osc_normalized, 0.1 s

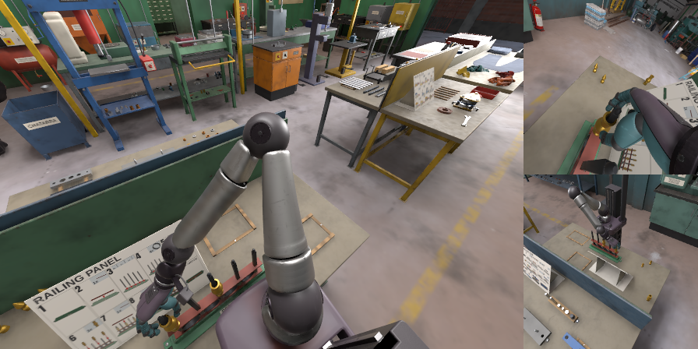R 222 295 195, -23 0 -97, -10 99 3, 40, tips 15 19 124, 24 74 125, 7 74 125, -10 40 66, -22 40 59. Base. Head -31 45. Camera 12 112 856, 61 -37 -71, -52 -86 0

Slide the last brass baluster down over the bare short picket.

[-0.004, -0.002, 0.008, 0.000, 0.000, 0.000, 0.00, -0.001, -0.035, 0.000, 0.000, 0.033, 0.000, 0.001, 0.039, 0.000, 0.000, 0.000, 0.000, 0.000, 0.000, 0.000, 0.000, 0.000, 0.000, 0.000, 0.000]
